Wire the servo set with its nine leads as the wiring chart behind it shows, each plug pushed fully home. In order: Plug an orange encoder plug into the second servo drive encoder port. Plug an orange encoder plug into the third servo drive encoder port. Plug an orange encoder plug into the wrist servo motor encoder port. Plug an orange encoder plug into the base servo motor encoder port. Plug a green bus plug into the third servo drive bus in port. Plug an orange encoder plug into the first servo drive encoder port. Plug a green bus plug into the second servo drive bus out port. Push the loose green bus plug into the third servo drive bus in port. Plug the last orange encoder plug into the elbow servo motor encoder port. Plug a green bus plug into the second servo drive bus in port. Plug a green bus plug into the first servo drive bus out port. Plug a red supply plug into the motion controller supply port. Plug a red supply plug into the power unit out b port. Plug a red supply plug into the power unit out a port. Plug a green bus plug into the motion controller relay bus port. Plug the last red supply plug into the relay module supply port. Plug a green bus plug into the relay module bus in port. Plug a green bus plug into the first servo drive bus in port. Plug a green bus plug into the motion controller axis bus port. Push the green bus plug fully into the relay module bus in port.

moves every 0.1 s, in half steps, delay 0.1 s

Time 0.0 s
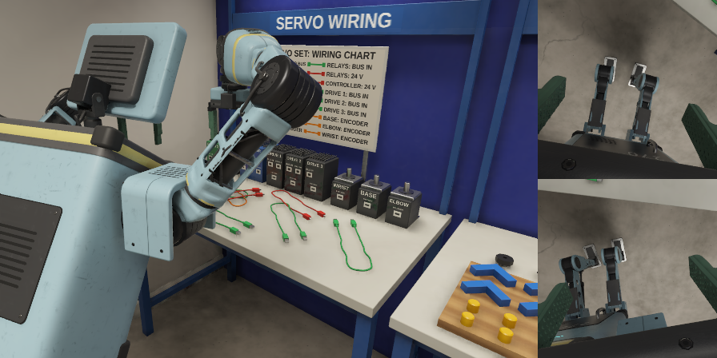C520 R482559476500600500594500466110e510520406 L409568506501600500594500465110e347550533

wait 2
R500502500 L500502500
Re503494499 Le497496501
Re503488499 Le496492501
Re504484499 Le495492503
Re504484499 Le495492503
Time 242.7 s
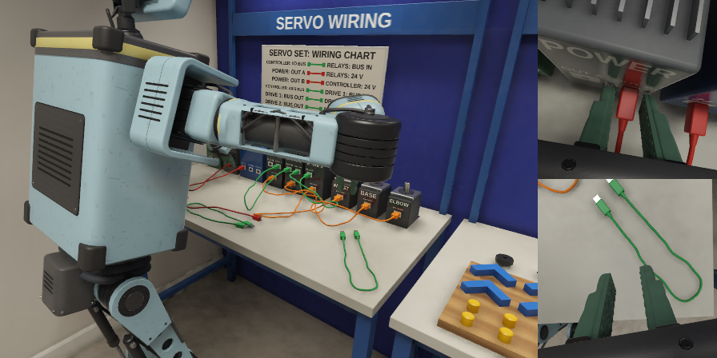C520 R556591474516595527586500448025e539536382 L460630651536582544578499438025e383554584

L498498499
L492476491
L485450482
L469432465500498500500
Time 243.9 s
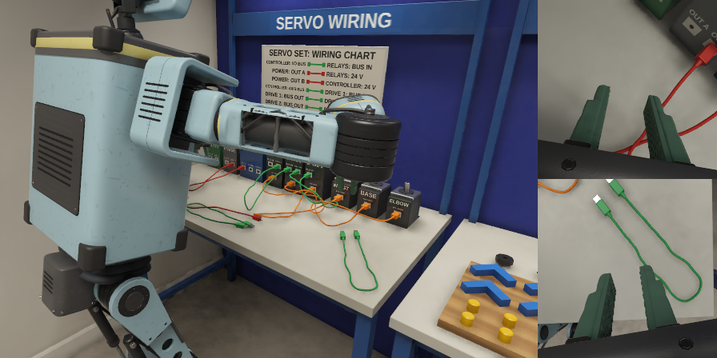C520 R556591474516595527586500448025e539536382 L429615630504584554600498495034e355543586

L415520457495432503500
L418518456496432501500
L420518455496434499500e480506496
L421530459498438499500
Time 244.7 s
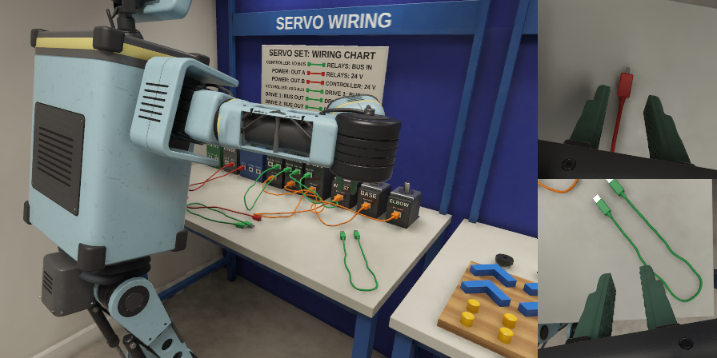C520 R556591474516595527586500448025e539536382 L398629615465587535570500571034e347549583

L499516502500500500500
hold
hold
hold
hold
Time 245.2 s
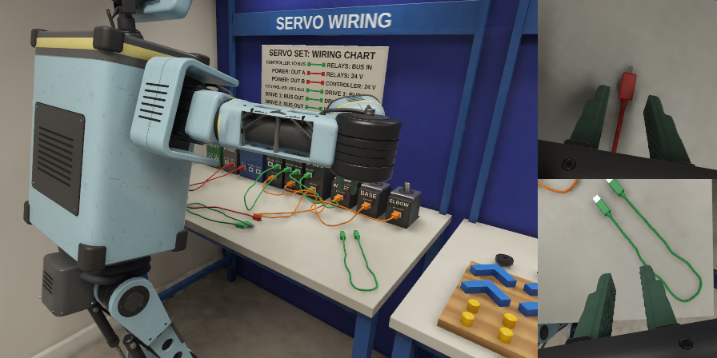C520 R556591474516595527586500448025e539536382 L397632615465587535570499571034e348551583

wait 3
L494516506
L490532511
L491538510
L493530508e508506501
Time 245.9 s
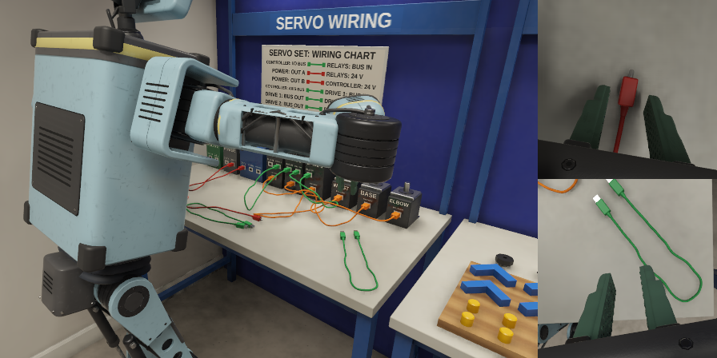C520 R556591474516595527586500448025e539536382 L396637617465587535570500571034e348552583

L497520503
L501508503
L500504500
hold
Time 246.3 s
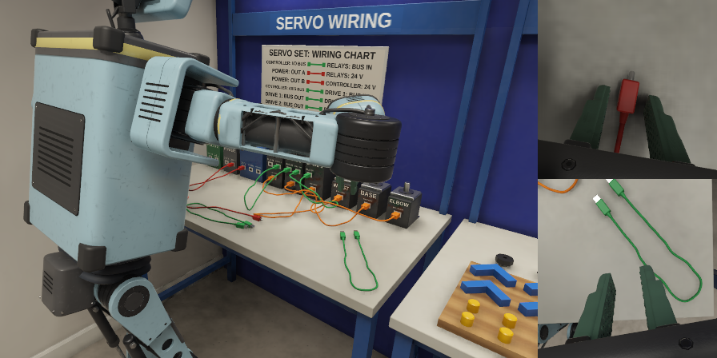C520 R556591474516595527586500448025e539536382 L395641618465587535570500571034e350554583

L500500500500498500466
hold
hold
hold
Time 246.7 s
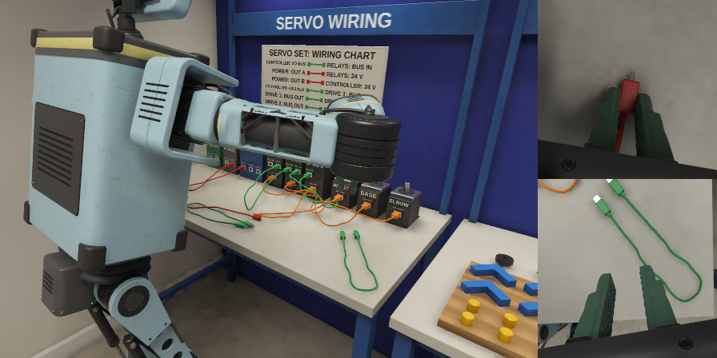C520 R556591474516595527586500448025e539536382 L395641618465587535569500572015e350554583

L500496500
L501478498
L503460499
L504448495
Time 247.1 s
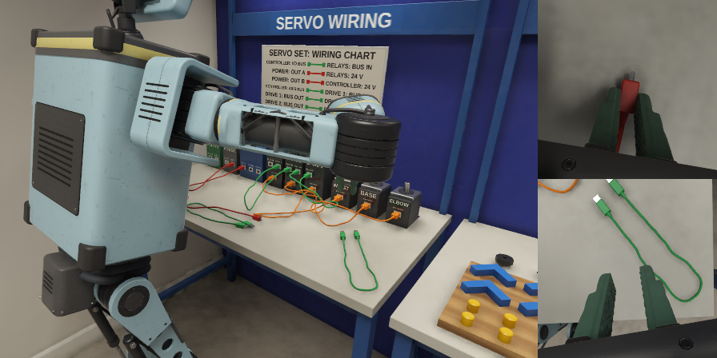C520 R556591474516595527586500448025e539536382 L396637617465587535570499572015e349553583

L506446494
L506466496
L503490499
hold
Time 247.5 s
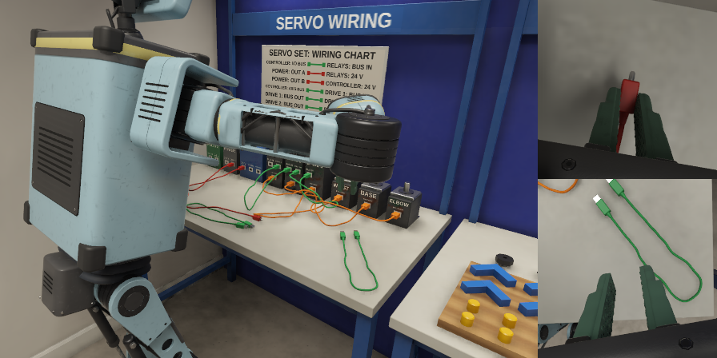C520 R556591474516595527586500448025e539536382 L397629616465587535570499572015e347549583

hold
L490480518500510500500
L481460538500520500500
L471442556500528500500
L467428569500536500500
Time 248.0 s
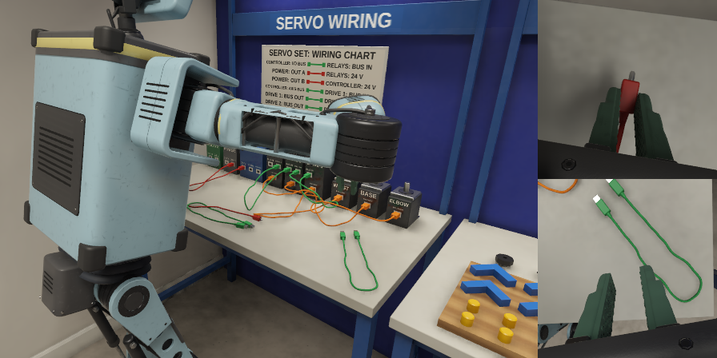C520 R556591474516595527586500448025e539536382 L395624620467587537575500566015e343547582

L466422577500542500500e447456483
L473424575500544500500e454464481
L502442564502550501500e471480486
L534466549502558501500
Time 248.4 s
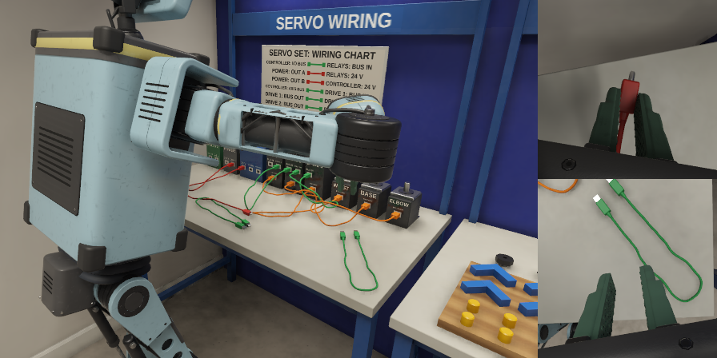C520 R556591474516595527586500448025e539536382 L388608636480587545591500541015e332539578

L569498527502560501500
L596516510501560498500
L610532498500560500500
L616538492502558501500
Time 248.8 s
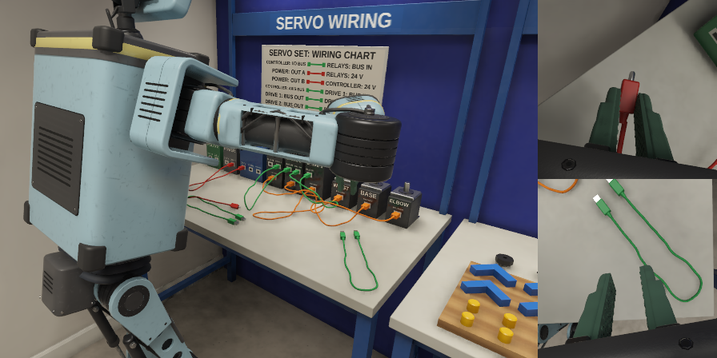C520 R556591474516595527586500448025e539536382 L401606643502586551600499498015e334539580

L618540488501558498500e560512522
L615540489501558498500
L604542496501550498500
L591548505500540500500
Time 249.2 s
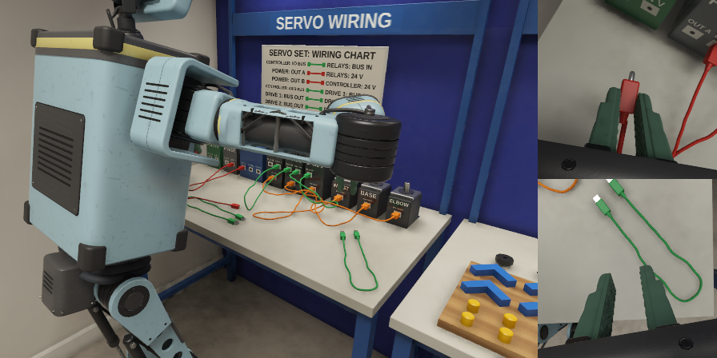C520 R556591474516595527586500448025e539536382 L427614641523586546589500455015e348542584

L570548519500526500500
L550548527500512500500
L532544530
L523536526
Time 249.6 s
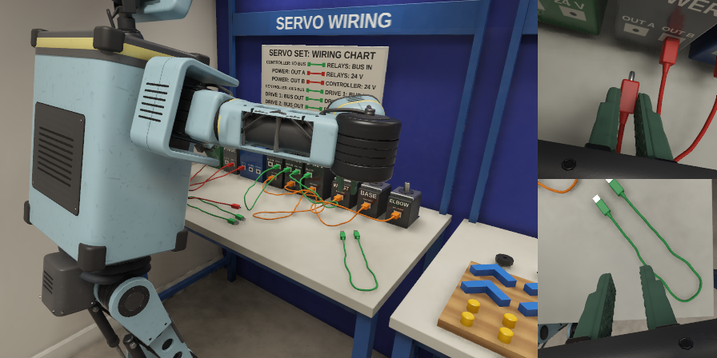C520 R556591474516595527586500448025e539536382 L443624645533586539578500437015e363549586

L511520516
L503506505
hold
hold
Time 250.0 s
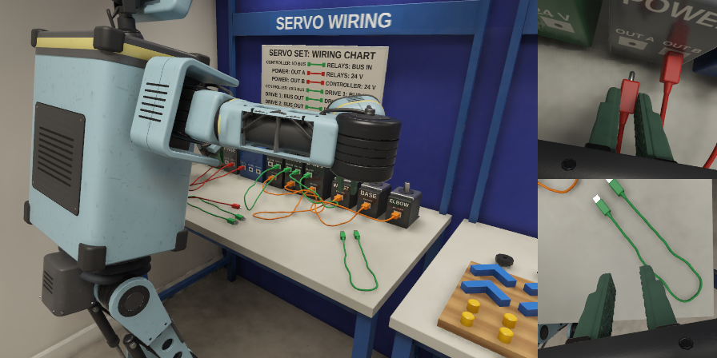C520 R556591474516595527586500448025e539536382 L446629648533586540578500437015e370552586

hold
L504502514500502500500
L506502527497504501500
L510502527
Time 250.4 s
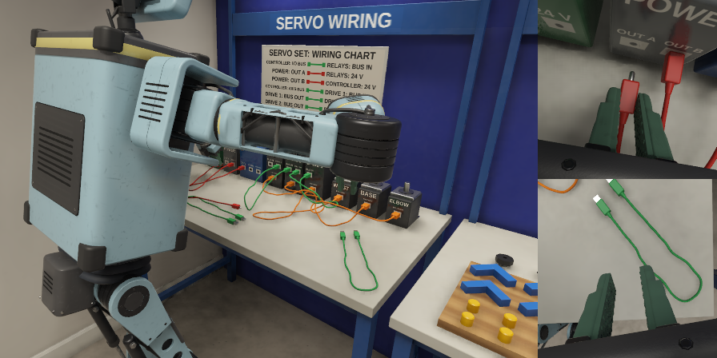C520 R556591474516595527586500448025e539536382 L446630650533586540577500437015e371553586

L514500521
L514500515
L511498512
L509498511
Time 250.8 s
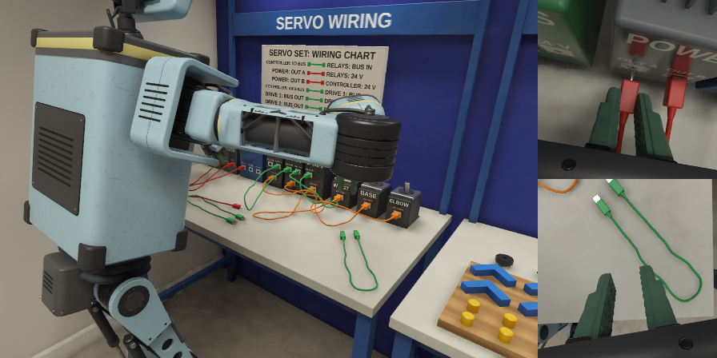C520 R556591474516595527586500448025e539536382 L449630654533587538577499436015e377555585

L508502513
L513502519
L514502521
L513502519
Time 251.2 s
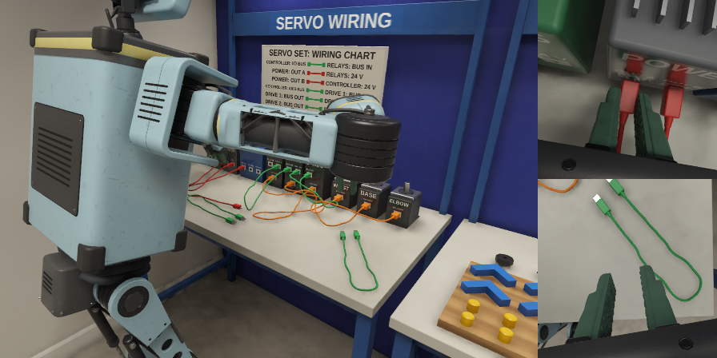C520 R556591474516595527586500448025e539536382 L451630656533587537576499435015e382556584

hold
L505502510
L499502504e485488506
L497502501e490490505
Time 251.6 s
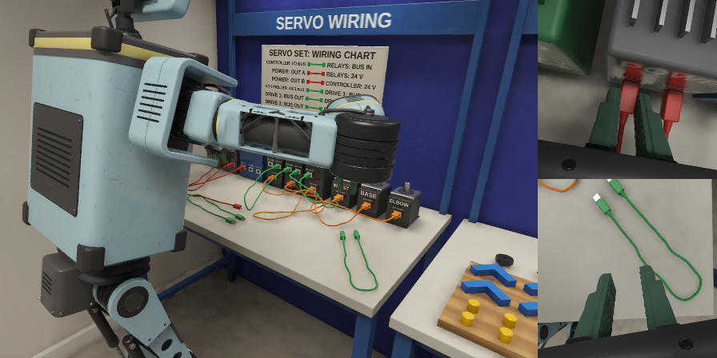C520 R556591474516595527586500448025e539536382 L451630656532587537577499436015e383556584

hold
hold
L501502503500500500514
L499502502500500500510
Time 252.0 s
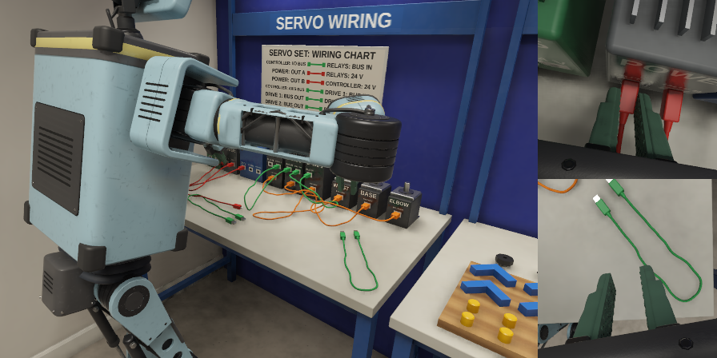C520 R556591474516595527586500448025e539536382 L451630656533587538577499436015e382555584

hold
hold
L499494497
L494476492
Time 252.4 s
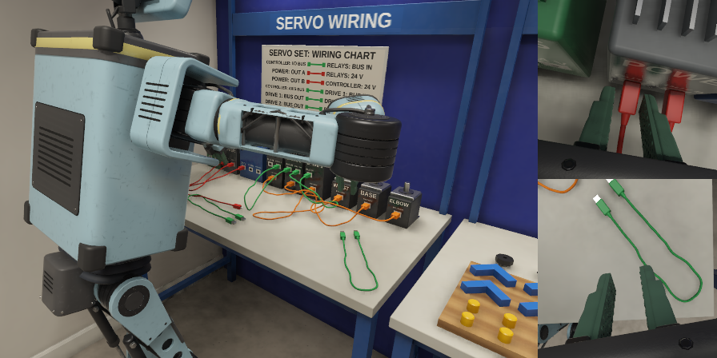C520 R556591474516595527586500448025e539536382 L451630657533587538577499436025e382555584

L486454485
L475438467
L464432448500502500509
L475444422500516500500
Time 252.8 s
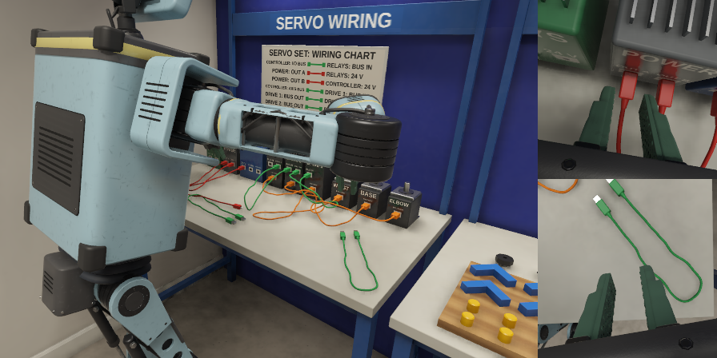C520 R556591474516595527586500448025e539536382 L448621653533586538577499436025e372548587

L494466397497530501500
L514488380497542501500e449482496
L526504376500548500500e470490496
L530512375500550500500
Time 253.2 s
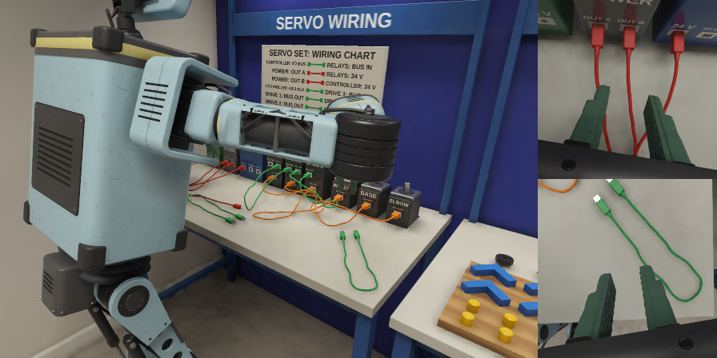C520 R556591474516595527586500448025e539536382 L446612632539586531562500422034e356542586

L530512375498552499500
L530514375497552501500
L530512375497550501500
L529512375498550499500e518502504
